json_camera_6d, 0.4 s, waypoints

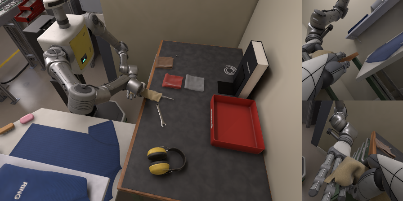R -82 -38 1218, 1 62 79, 21 -77 60, 0, tips 18 49 132, 24 62 135, 6 47 133, -11 52 130. L -148 -15 1292, 3 98 20, -3 -20 98, 39, tips 30 -105 101, 29 -155 105, 5 -166 110, -19 -160 98. Base. Camera 1820, -1 -62 -78
{"right": {"position": [-0.082, -0.038, 1.218], "rotation": [-0.978, -0.161, 0.136, 0.210, -0.769, 0.603], "gripper": 0.000, "thumb": [0.018, 0.049, 0.132], "index": [0.024, 0.062, 0.135], "middle": [0.006, 0.047, 0.133], "ring": [-0.011, 0.052, 0.130]}, "left": {"position": [-0.148, -0.015, 1.292], "rotation": [-0.999, 0.037, -0.019, -0.026, -0.204, 0.979], "gripper": 0.039, "thumb": [0.030, -0.105, 0.101], "index": [0.029, -0.155, 0.105], "middle": [0.005, -0.166, 0.110], "ring": [-0.019, -0.160, 0.098]}, "base": [0.000, 0.000, 0.000]}

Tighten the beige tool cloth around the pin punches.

{"right": {"position": [-0.081, -0.039, 1.216], "rotation": [-0.978, -0.160, 0.136, 0.210, -0.770, 0.603], "gripper": 0.000, "thumb": [0.019, 0.063, 0.126], "index": [0.023, 0.050, 0.131], "middle": [0.006, 0.046, 0.132], "ring": [-0.011, 0.052, 0.130]}, "left": {"position": [-0.148, -0.016, 1.291], "rotation": [-0.999, 0.039, -0.019, -0.027, -0.199, 0.980], "gripper": 0.040, "thumb": [0.030, -0.105, 0.101], "index": [0.029, -0.155, 0.105], "middle": [0.005, -0.165, 0.111], "ring": [-0.020, -0.158, 0.101]}, "base": [0.000, 0.000, 0.000]}
